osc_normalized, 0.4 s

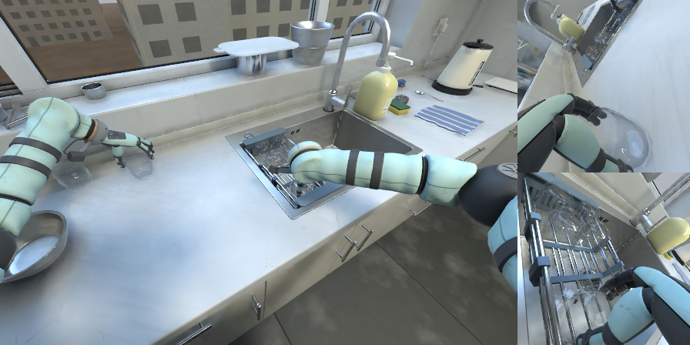R 623 -133 4, 1 1 -100, 90 -43 0, 58, tips 12 4 105, 18 75 105, 3 75 106. L 669 367 68, 13 8 -99, -55 84 0, 67, tips 12 0 105, 18 -80 106, 3 -80 106. Base. Head 0 32. Camera 197 1 473, 72 0 -70, 0 -100 0

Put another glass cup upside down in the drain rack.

[0.003, 0.002, -0.002, 0.000, 0.000, 0.000, -0.11, -0.016, -0.199, 0.043, 0.006, 0.144, 0.024, -0.007, 0.072, 0.014, 0.005, -0.001, 0.112, -0.005, 0.008, 0.028, -0.30, 0.000, 0.000, 0.000, 0.000, 0.000, 0.000, 0.000, 0.000, 0.000, 0.000, 0.000, 0.000, 0.000, 0.000]
